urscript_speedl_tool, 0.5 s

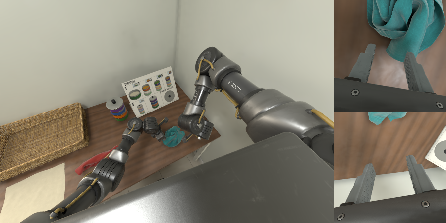R 140 622 341, -6 85 52, -83 -34 45, 48. L -31 745 337, 27 95 14, 46 0 -89, 44. Base. Camera 814, 0 81 59, 100 0 0

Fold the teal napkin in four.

speedl(in_tool([0.000, 0.000, 0.000, 0.00, 0.00, 0.00]), a=5) # right
rq_move(143) # right
speedl(in_tool([-0.004, 0.001, 0.021, 0.00, 0.00, 0.00]), a=5) # left
rq_move(152) # left
set_base([0.000, 0.000, 0.000])
